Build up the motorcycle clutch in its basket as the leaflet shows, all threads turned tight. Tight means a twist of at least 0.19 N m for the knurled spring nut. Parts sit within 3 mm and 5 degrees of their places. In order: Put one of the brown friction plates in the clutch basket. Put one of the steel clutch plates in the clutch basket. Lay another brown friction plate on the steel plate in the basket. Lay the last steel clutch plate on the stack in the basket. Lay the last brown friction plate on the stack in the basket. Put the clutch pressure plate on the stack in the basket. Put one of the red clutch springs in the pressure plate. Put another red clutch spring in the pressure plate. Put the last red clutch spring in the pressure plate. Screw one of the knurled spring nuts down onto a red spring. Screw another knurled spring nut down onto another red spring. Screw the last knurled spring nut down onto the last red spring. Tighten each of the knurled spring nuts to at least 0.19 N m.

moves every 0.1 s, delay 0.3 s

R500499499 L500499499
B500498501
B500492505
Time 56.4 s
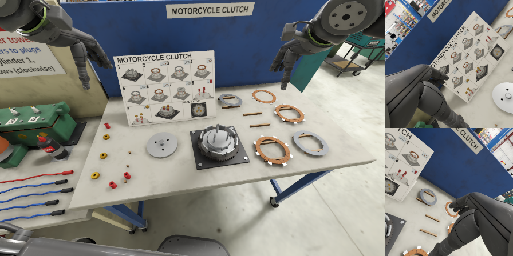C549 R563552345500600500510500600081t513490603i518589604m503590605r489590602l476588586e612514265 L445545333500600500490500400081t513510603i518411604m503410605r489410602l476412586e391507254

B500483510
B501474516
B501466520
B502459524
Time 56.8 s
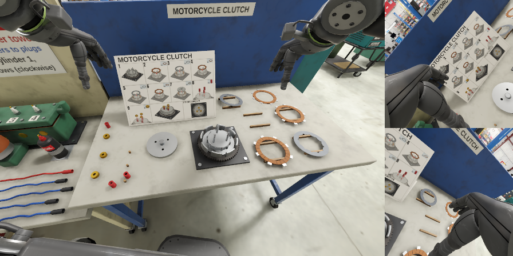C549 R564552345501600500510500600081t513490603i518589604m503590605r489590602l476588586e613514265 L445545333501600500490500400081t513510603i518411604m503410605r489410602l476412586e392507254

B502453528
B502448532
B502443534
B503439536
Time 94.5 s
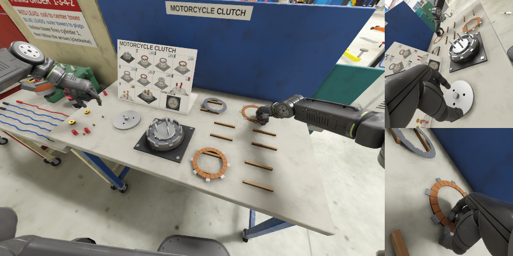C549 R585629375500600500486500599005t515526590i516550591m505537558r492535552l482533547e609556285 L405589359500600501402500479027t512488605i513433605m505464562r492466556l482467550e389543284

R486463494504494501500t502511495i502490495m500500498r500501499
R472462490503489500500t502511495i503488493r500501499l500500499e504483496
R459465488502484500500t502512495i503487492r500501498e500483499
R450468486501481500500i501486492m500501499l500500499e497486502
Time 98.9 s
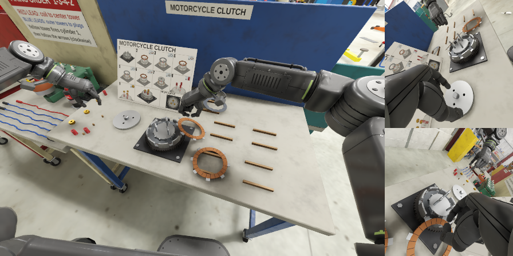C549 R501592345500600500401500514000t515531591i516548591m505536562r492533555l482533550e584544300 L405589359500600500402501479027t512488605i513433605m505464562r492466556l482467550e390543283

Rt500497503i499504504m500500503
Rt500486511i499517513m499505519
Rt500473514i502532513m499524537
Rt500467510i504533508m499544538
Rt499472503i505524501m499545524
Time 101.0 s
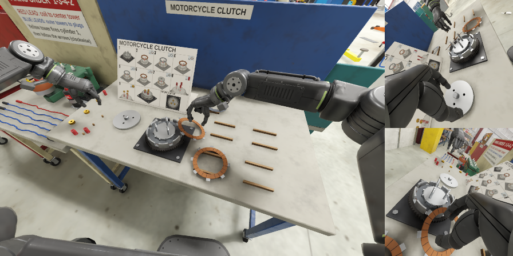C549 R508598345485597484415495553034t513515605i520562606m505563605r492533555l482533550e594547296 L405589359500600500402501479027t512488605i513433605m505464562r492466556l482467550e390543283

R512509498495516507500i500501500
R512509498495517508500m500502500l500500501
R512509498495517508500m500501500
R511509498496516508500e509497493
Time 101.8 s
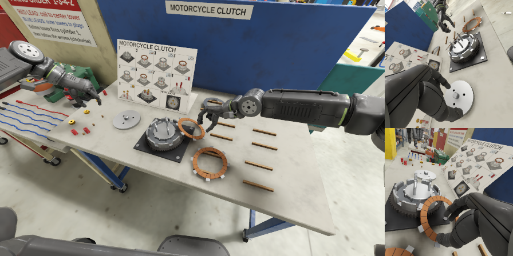C549 R515605345460590483445491583032t512517605i520562606m505562605r492534555l482533550e603546290 L405589359500600500402500479027t512488605i513433605m505464562r492466556l482467550e389543283

R493516495
R496508497
hold
hold
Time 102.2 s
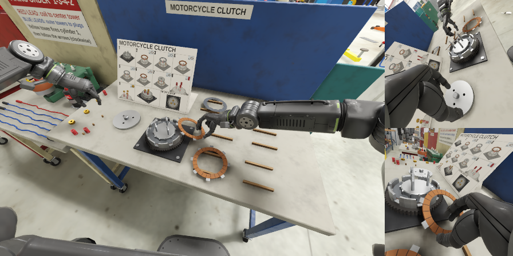C549 R512613343456588484450490586032t512517605i520562606m505562605r492534555l482533550e601548291 L405589359500600500402500479027t512488605i513433605m505464562r492466556l482467550e390543283

hold
R498505497499500500500
R496509496
R495511496e493503505
R496509497e493503505
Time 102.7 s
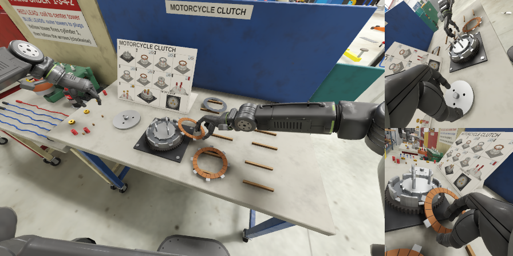C549 R512614343456588484450490586032t512517605i520562606m505562605r492534555l482533550e600549292 L405589359500600501402500479027t512488605i513433605m505464562r492466556l482467550e389543283

R498505497
hold
hold
hold
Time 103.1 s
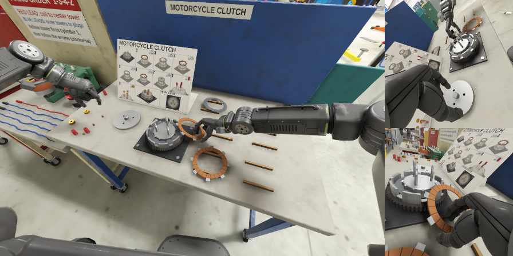C549 R510619342456588483450491586032t512517605i520562606m505562605r492534555l482533550e599551293 L405589359500600500402500479027t512488605i513433605m505464562r492466556l482467550e390543283

Rt500504500i500497500m500497500
Rt500506500i500494500m500495500
Rm500495500
Rt500505500i500494500m500495500
Rt500505500i500494500m500495500
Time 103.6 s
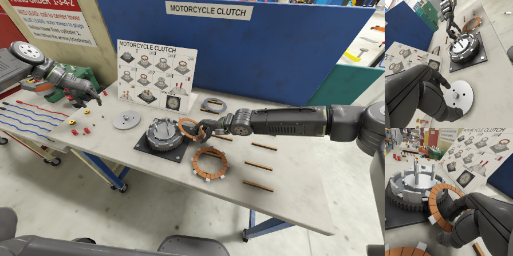C549 R510619342456588484450491586029t513519605i520560606m505560605r492534555l482533550e599551293 L405590359500600500402500479027t512488605i513433605m505464562r492466556l482467550e389543283

Ri500494500m500495500
Rt500505500i500494500m500495500
Rt500501500i500499500m500495500
Rt501508498i499496499m500498499
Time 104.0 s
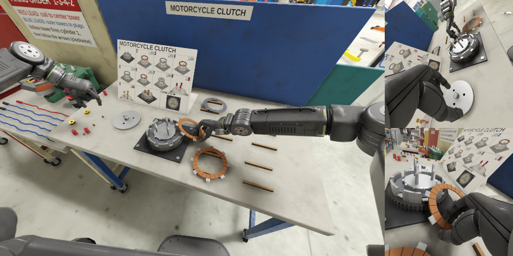C549 R510619342456588484450491586016t513525605i520553606m505554605r492534555l482533550e599551293 L405590359500600501402500479027t512488605i513433605m505464562r492466556l482467550e389543283

Rt502520493i498490496m500493496r500500498l500500498
Rt503529487i498486494m499489494l501500498
Rt503526489r500500497
Rt503526489i498486495m499488495l501500498
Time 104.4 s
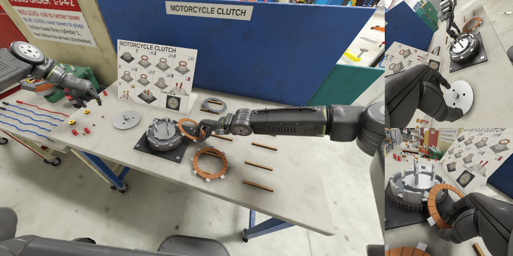C549 R510619342456588484450491586013t513525605i520551606m505551606r492534555l482533550e599551293 L405590359500600501402500479027t512488605i513433605m505464562r492466556l482467550e389543283

Rt503526488m500488494r500500498
Rr499500498l500500498
Rt502525489r499500498l500500498
R501498499500500499500t502524490m499489495r500500498
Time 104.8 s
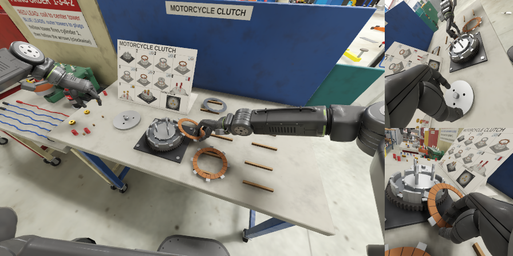C549 R510619342456588484450491586011t513527604i520550606m505551605r492534552l483533547e599551293 L405590359500600501402500479027t512488605i513433605m505464562r492466556l482467550e389543283

R502492499t502523491i497487495r500500498l500500498
R503485499t502522491m499490495r500501498
R504480499501500499500t502522492i498488496r500501498l500501498
R505478499502499497500t502521492m500492497r500501498
R504481499503497495500m500496499
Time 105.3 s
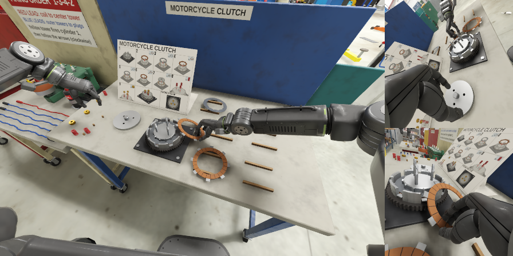C549 R510617342456588483450491586011t513527604i520550606m505551605r492534550l482533545e599549293 L405590359500600500402500479027t512488605i513433605m505464562r492466556l482467550e389543283

R502486498503496493500t501508497m500497500r500501499l500501499
R501489498503496493500t500492503i500502500m501504502r500499508l500499507
R501490498504496493500t500499501i500499500m500502501r500499507l500499506
R501490499504496493500t499493503i500503501m501504502r500499506
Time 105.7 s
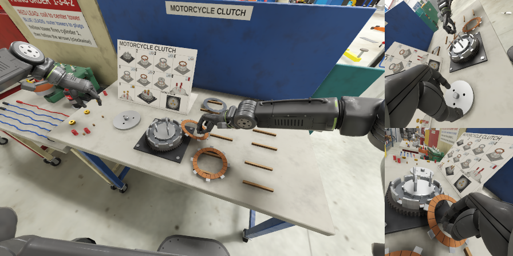C549 R512610343461591485448491585000t513539601i520545604m505544602r492535548l482534543e600544292 L405590359500600501402500479027t512488605i513433605m505464562r492466556l482467550e389543283

R501491499504496493500m500502502
R501494498r500500501l501500501
R501497498501499498500
hold
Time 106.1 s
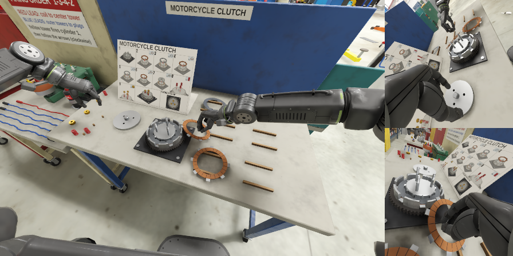C549 R512607343470594488443492582000t513534604i520546605m505547604r492534554l482533549e598540292 L405590359500600500402500479027t512488605i513433605m505464562r492466556l482467550e389543283

hold
Rt500499500i500501500
Rt500492501i500510502m500495495
Rt500478502i499524503m499487482
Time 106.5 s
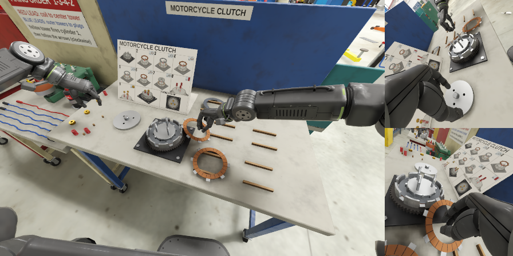C549 R512606343473596488441493581004t512531605i519548605m505548606r492534555l483533550e598540292 L405590359500600501402500479027t512488605i513433605m505464562r492466556l482467550e389543283

Rt500466500i497534500m499487467
Rt501466498i495531497m500495465
Ri495519496m501500477
Ri496509497
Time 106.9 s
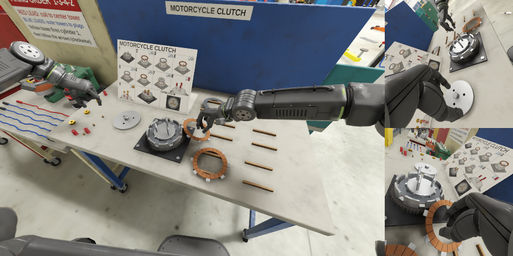C549 R512606343473596488442493581020t512519606i519564608m504538594r492534555l483533550e598540292 L405590359500600501402500479027t512488605i513433605m505464562r492466556l482467550e389543283

Rm501501496
hold
R501500498500501500500t499505501i499498501m500501498 L502499499
R501499497499506500500t500511501i500492501 L510499499
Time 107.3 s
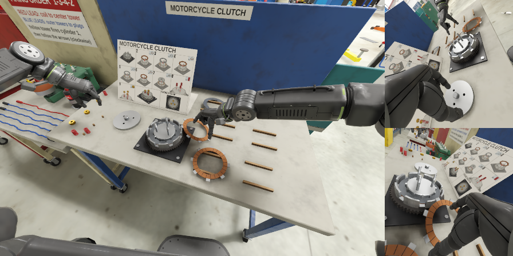C549 R512606343473596488442493581058t513491604i514588604m505536565r492534555l483533550e598540292 L405590359500600501402500479027t512488605i513433605m505464562r492466556l482467550e389543283

R501499497498512499500t500515501i500488501 L520499499499500501500
R502499496497518498500t500512500i500488500 L528499499499499501500
R502499496497521499500t500510500i500489500 L531499499499499501500
R503498496497522499500t500502500i500498500 L533499500498499501500
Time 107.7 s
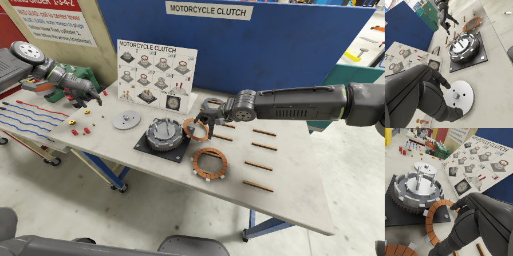C549 R512606342473595489445494583049t513498605i513582606m505537562r492534555l483533550e598539292 L407590359500600500402500479027t512488605i513433605m505464562r492466556l482467550e390543283

R502498497497522499500t500514499i500487499m500500499r500500499l500500499 L533499500498499501500
R502498496497522499500t500503500i500497500m500499500r500500501l499500500e493500504 L533499500498499501500e507494508
R502499496496523499500t500503500i500497500l500500501 L533499500499499501500e508492509
R502498496496523500500m500500501r500500501l500500501 L533499500499499501500
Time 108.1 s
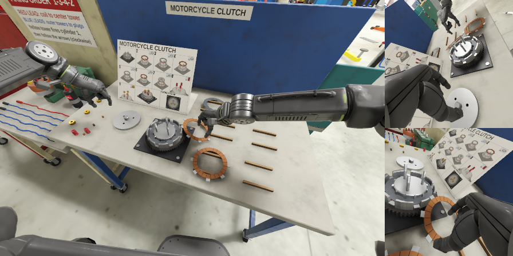C549 R513606342472596492468498595034t513508605i513571606m505537562r492534555l483533550e598540292 L418590360498600498402498478027t512488605i513433605m505464562r492466556l482467550e390542285

R502499496496522500500 L533499500499499501500
R502499496496522500500 L533499499498500501500
R503499496496522500500 L533499500498500501500
R503498496497522501500 L533499500499499501500
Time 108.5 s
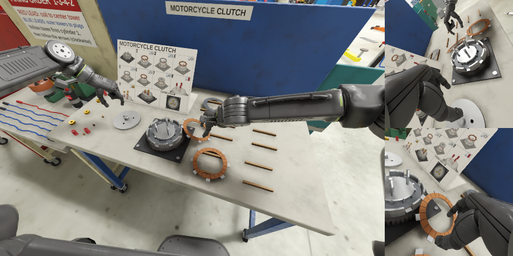C549 R513605341471595496496503600026t513513605i513567606m505536562r492534556l482533550e595540294 L430590360497600496403496477027t512488605i513433605m505464562r492466556l482467550e393539287

R502498496497522501500e488498506 L533499500499499501500
R502499496496522501500e485494506 L533499499499499501500e514492513
R502499496496522501500e482485506 L533499500499499501500
R503499496497522501500e478479505 L533499500498499501500
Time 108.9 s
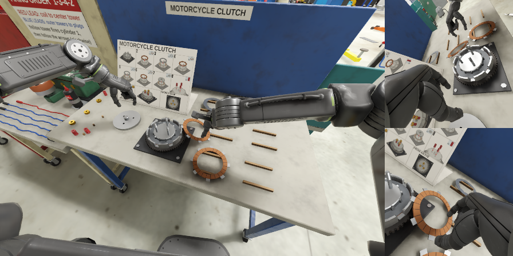C549 R514605340469595500524508597027t513512605i513567606m505537563r492534556l482533550e592540296 L441590360495600494403494476027t512488605i513433605m505464562r492466556l482467550e397538291

R503498496497522502500e477474503 L533499500498499501500
R502498496497522502500e477476502 L533499500499499501500
R502498496497522502500e478480502 L533499499499499501500
R502499496497522502500e479482501 L533499499499499501500
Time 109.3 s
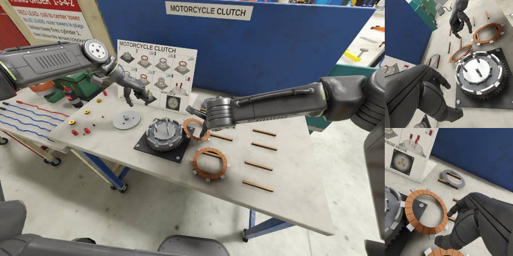C549 R514605339468595504550513586027t513512605i513567606m505537563r492534556l482533550e585533298 L453590361494599491403492475027t512488605i513433605m505464562r492466556l482467550e402535295

R503499496497522503500e480483500 L533499500499499501500
R503498496497522503500e480485500 L533500500499499501500
R503498496498522503500e484491501 L533500500498499501500
R502499496498522503500e488497502 L534500501498499501500
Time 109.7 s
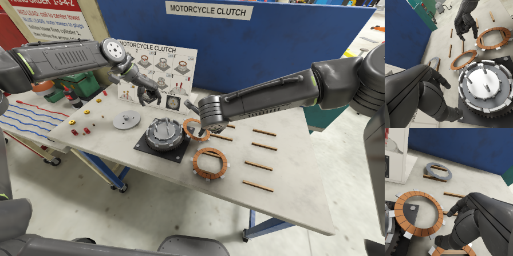C549 R515605338467594510571518568027t513512605i513567606m505537563r492534556l482533550e577526298 L465590361493599489404490474027t512488605i513433605m505464562r492466556l482467550e409533300

R502501496498521503500 L536501502498499501500
R502505496498518503500 L542507507496498503500
R502509496499515502500 L547513512494498504500
R501513497500509501500 L550519517493497505500
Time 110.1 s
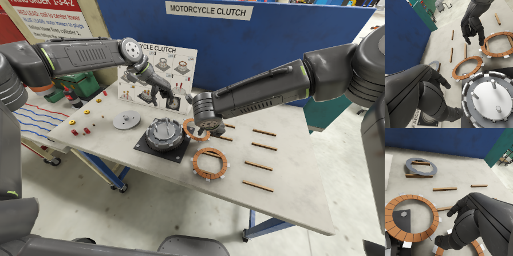C549 R516604337467593516586523545027t513512605i513567606m505537563r492534556l482533550e572524298 L477590362491599487404488474027t512488605i513433605m505464562r492466556l482467550e417532305

R501516498 L548521520493497505500
R501516499500501500500 L543521519494497505500
R501514499 L537519516494498504500
L525512509
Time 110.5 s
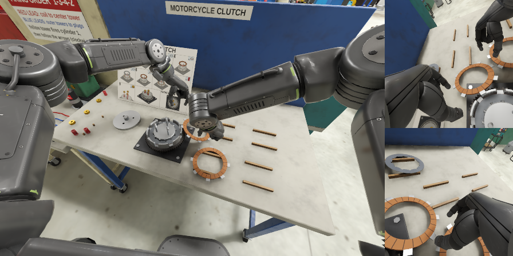C549 R516608336468592521592525530027t513512605i513567606m505537563r492534556l482533550e570527300 L493595367487597479406481472027t512488605i513433605m505464562r492466556l482467550e437538313

R500503498 L512506503499499501500
hold
hold
hold
